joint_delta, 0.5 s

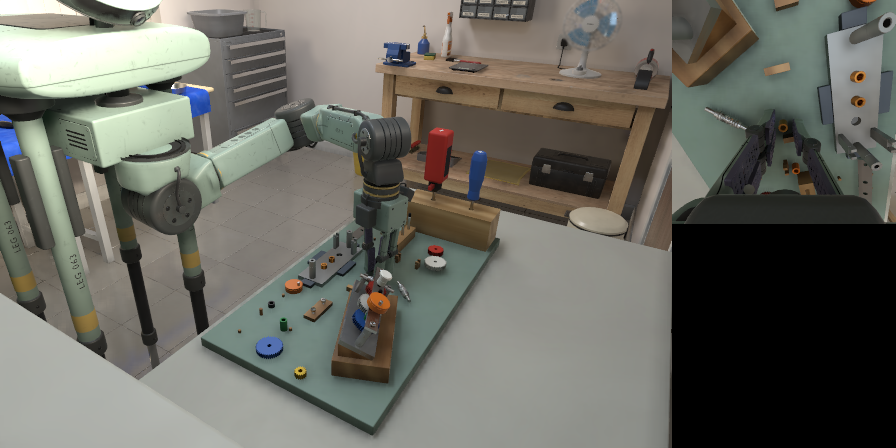R joints -84 101 74 117 -107 -99 67, 603 165 892, 0 0 -100, -97 23 0, 22. Torso joints 575. Base. Camera 941 -519 1384, -47 75 -47, 84 54 1

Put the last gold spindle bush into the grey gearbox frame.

R501501500500500499499478
